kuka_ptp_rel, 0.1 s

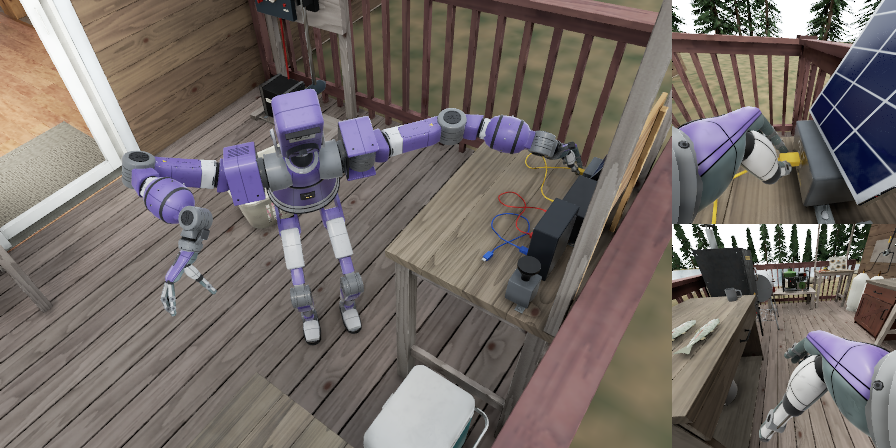R joints 49 111 -5 134 -117 72 -48, 480 -381 155, 54 20 -82, 34 -94 0, 96, tips 15 -12 123, 21 106 124, 4 106 125, -13 107 122. L joints 103 100 -80 47 56 -55 114, 219 914 54, 37 44 -82, 75 -66 -1, 2, tips 11 -37 123, 15 -62 125, 7 -45 63, -10 -43 56. Torso joints 298. Base. Camera 1374 -67 1256, -69 8 -72, 21 97 -10

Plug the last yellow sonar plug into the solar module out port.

R: PTP_REL {A1 0.16, A2 0.00, A3 -0.13, A4 0.04, A5 0.01, A6 0.00, A7 -0.01}
L: PTP_REL {A1 -0.13, A2 0.72, A3 -0.32, A4 0.64, A5 0.26, A6 0.12, A7 0.38}
L: GRIP(0.0)
L: SET_thumb({thumb_x -4.9, thumb_y 15.8, thumb_z 12.0})
L: SET_index({index_x -4.2, index_y -17.4, index_z 14.2})
SET_base({forward 0.1, left 0.1, turn_left -0.05})
